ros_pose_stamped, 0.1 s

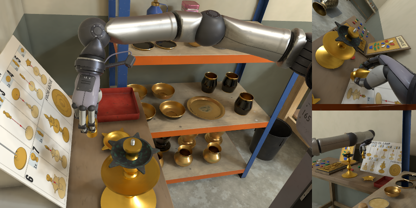R 626 -46 186, 1 -1 -100, 15 99 -1, 25, tips 12 20 104, 20 56 105, 5 58 106, -8 37 46. Base. Camera 549 392 578, -12 -79 -60, -99 7 10
pose: {position: {x: 0.6257, y: -0.0463, z: 0.1860}, orientation: {x: 0.073, y: 0.997, z: -0.005, w: 0.003}}
gripper: {position: 0.0246}
thumb: {thumb_x: 0.0119, thumb_y: 0.0197, thumb_z: 0.1043}
index: {index_x: 0.0200, index_y: 0.0561, index_z: 0.1052}
middle: {middle_x: 0.0046, middle_y: 0.0577, middle_z: 0.1057}
ring: {ring_x: -0.0084, ring_y: 0.0366, ring_z: 0.0463}
base: {forward: 0.0000, left: 0.0000, turn_left: 0.000}

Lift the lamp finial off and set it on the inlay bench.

pose: {position: {x: 0.6254, y: -0.0464, z: 0.1201}, orientation: {x: 0.160, y: 0.987, z: -0.005, w: 0.002}}
gripper: {position: 0.0095}
thumb: {thumb_x: 0.0148, thumb_y: 0.0388, thumb_z: 0.0983}
index: {index_x: 0.0181, index_y: 0.0461, index_z: 0.1022}
middle: {middle_x: 0.0052, middle_y: 0.0489, middle_z: 0.1025}
ring: {ring_x: -0.0084, ring_y: 0.0361, ring_z: 0.0467}
base: {forward: 0.0000, left: -0.0001, turn_left: 0.000}
